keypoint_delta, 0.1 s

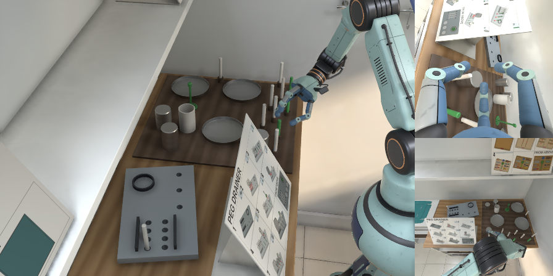R 225 972 1292, -66 41 -62, -74 -46 49, 48, tips 0 -37 147, 26 15 147, -25 14 147. Base. Camera 1148, -1 64 77, 100 2 0

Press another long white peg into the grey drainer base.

R488488499518525513523531490t500506498i491495497m507496497 B500500500
